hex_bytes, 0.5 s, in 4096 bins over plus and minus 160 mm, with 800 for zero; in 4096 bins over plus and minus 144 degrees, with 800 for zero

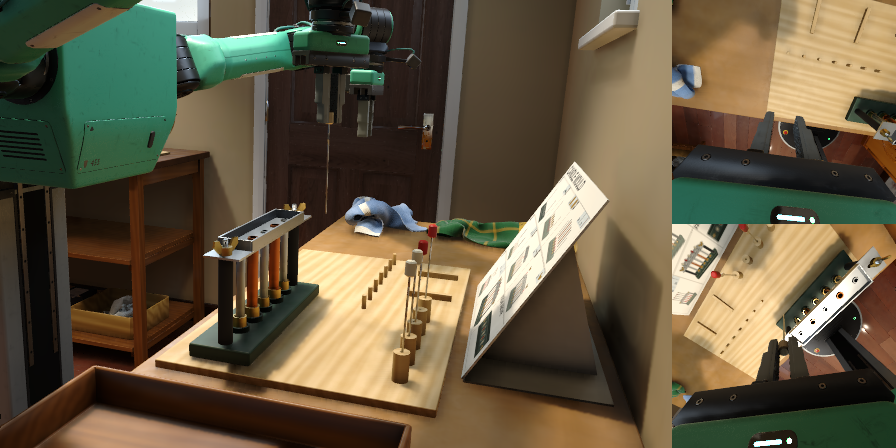R -8 50 965, 0 100 0, -81 0 -58, 13. L 64 95 1289, 0 100 0, -27 0 -96, 27. Base. Camera 387, 1 22 97, 100 -4 0

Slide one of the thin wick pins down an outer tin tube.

5869638367FF800798FF98077FC7FC800800800C1C800800800
